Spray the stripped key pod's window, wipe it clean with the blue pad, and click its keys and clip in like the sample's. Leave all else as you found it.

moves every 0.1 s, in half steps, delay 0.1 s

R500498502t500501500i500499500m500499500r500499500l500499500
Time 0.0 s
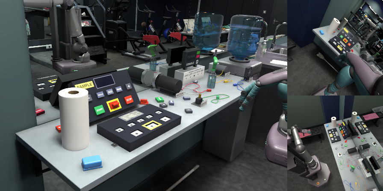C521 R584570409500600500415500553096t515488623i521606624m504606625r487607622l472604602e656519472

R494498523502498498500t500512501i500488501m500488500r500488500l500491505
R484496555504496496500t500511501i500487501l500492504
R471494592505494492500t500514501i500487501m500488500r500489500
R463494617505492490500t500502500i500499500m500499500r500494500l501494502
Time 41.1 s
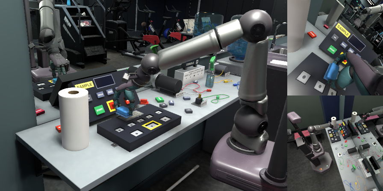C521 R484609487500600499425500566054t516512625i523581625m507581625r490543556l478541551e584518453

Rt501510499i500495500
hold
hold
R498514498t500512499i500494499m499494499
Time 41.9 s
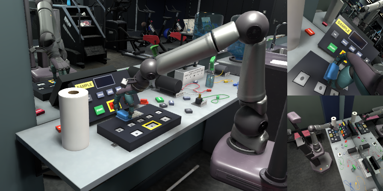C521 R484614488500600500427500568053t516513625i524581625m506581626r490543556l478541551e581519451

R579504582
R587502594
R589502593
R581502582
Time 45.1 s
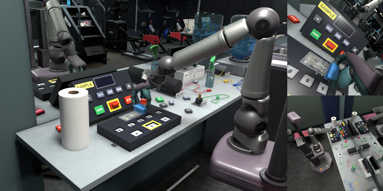C521 R501614506500600500427500568054t515512624i524581626m506581625r490540564l479539558e593516460

R500504500i499494499m500493499r500500497l501500498
R500506500i500494499r500500497l500500498
Rt500512499i500493499m500493499l500500498
hold
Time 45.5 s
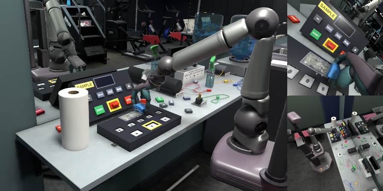C521 R501614506500600500427500568048t515516624i523579625m506579625r490541560l479539555e592516459

Ri500494500m500494499r500501498l500501498
Rt500506499i500497500m500497500
Rt500504499i500498500m500498500
Rt500502500i500499500m500499500r499501500l500501501
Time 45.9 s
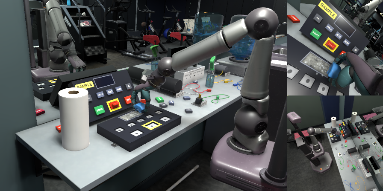C521 R501615506500600500427500568044t515518624i524577625m506577625r490541558l479540552e592516459

R502500500t500502500r499500502l500500502
R502502500t501502500i500499500m500499500r500500503l500499503
Rr500499504l501499503
Rt501502500l501499503
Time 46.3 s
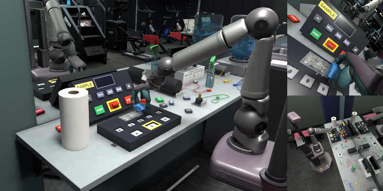C521 R501615506500600500427500568048t514515625i524578626m507578626r490542559l478541554e592516459

Rr500499503
Rt500503500
R502500502t500505499m500497499r500500501
Rt500508499i499497499r500501498l500500499
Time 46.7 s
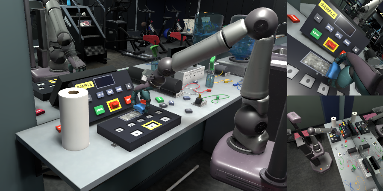C521 R501615506500600500427500568049t515515625i524578626m507579626r490540563l479540557e592516459

Ri499496499m500496499r500500497l500501498
Rt500504500i500498500m500498500r500500499l500500499
R502496500t500499500i501501500m500500501r500500502l500500501
R502494500t500496500i500503500m500503500r500500502
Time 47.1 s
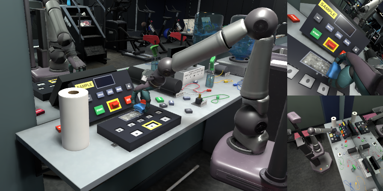C521 R501615506500600500427500568047t515516624i524578625m507578625r490541561l478540555e591516459

R502492500t500495500i500505500m500505500
R502490500t500494500i500507500m500507499r500500501l501500501
R502488500t500495500r500500502l500500501
R502488500t500498500i500502500m500502500l500500502
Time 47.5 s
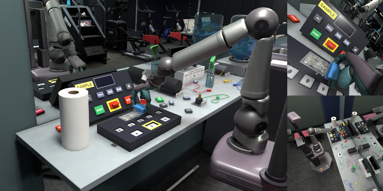C521 R501614506500600500427500568058t515510624i524583625m507584626r490541563l478540557e592516459

Rr500500502
hold
hold
Rt500505500i499495500m500495500l501499501
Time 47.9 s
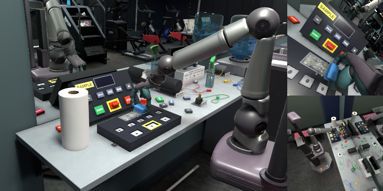C521 R501613506500600500427500568063t515508624i524586625m507586626r490541565l478540559e593516460

hold
Rt500501500i500499500m500499500
Rt500505500i500498500m500498499l500500499
Rt501509500i500496500m500496499r500500497l500500498
Rt501512499i499494500m500494499l501500497
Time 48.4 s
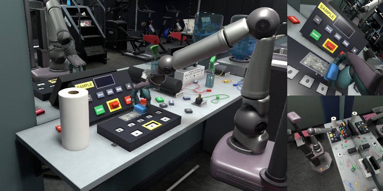C521 R501613506500600500427500568055t515512624i524582625m507582625r490541566l479539559e593516460

Rr500500497
Rt501511499i500494500m499494499r500500497l501501497
Rt500510499
Rt500508499m500495499r500500497l500500498
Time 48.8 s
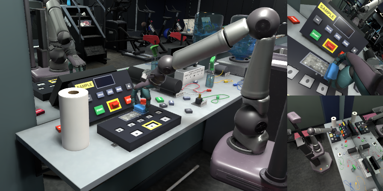C521 R501613506500600500427500568053t515513624i523581626m507581625r490541562l479539556e593516460

Rt500507499i500496499m500496499r500500497l500500498
Rt500506500m500497500
Rt500506500i500497500r499501498l500501499
Rt500505500i500498500r499502500
Rr500501501
R502500502l500500501
Rt500506500i499497500
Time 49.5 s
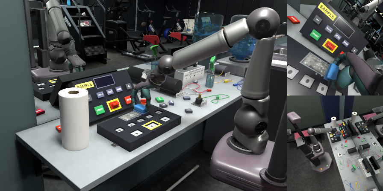C521 R501613506500600500427500568054t515512625i524581625m506581625r490542559l479540553e593516460

hold
hold
Rt500507499r499500499l500501499
Rt501512499i500495500m500495499r499501498
R502502500i500494500m500494499l500501498
R502504500t501513499r500501498
hold
Rr500501498l500500499
Ri499494499
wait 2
R482502479
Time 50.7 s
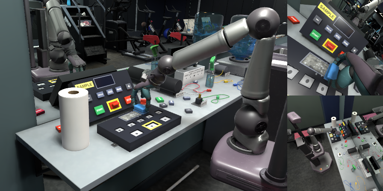C521 R501613506500600500427500568052t515513625i523580625m506581625r490543556l478541551e593516460

R463502457
R434502427
R417502408e441514460
R406502397e432518451
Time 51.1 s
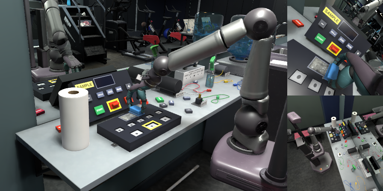C521 R494613500500600500427500568052t514513625i523580625m506581625r490543556l478541551e590517458

R406504393e432522447
R417504406e440522454
R438502427e455518465
R478502474e483508487
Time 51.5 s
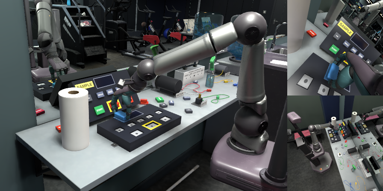C521 R480613484500600501427500568052t514513625i523580625m506581625r490543556l478541551e580520451

R519502517e511496507
R559502560
R585502588
R598502603
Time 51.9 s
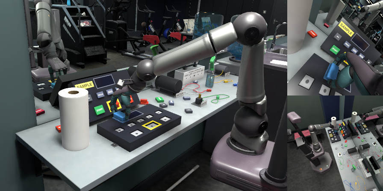C521 R482613486500600500427500568052t515513625i523580625m506581625r490543556l478541551e579520450

R598504607t500509499i500495500m500496499
R585504592t500503500i500498500m500498500
R568502571t500501500i500499500m500499500
R546500545t500501500i500499500m500499500
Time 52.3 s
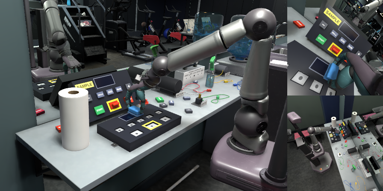C521 R496613502500600500427500568054t516512625i524581625m506581625r490543556l478541551e589517457

R528498526m500499500
R515498513t499504500m500498500r500497510l501498508
Rt500509499i500496500m500496499r500497508l501498507
Rt500512499i500494500m500495499r500499503l501499502
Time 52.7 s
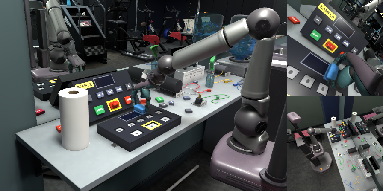C521 R501613506500600500427500568054t516512625i524581625m506581625r490541561l478540555e593516459

Rr500500497
Rt500510499
Rt500507499i499496499m500496499r500501497l501501498
Rt500504500i500498500m500498500r500501499l500500499
Rt500501500i501500500m499500500r500500501l500500501
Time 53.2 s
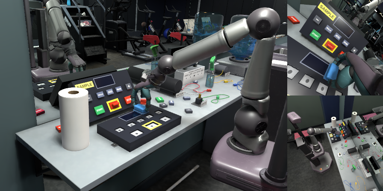C521 R501613506500600500427500568053t515512624i524580625m507580625r490541559l479540554e593516459

Rt500498500i500502500m500502500
Ri500502500m500502500
hold
Rm500501500
R502500502
hold
R502502502t500503500i499499500m500499500r500499505l501499504
Rt500508500i499497500m500496500r500500504l501499503
R502502500t500512499i499495499m500494499r500501499l500500499
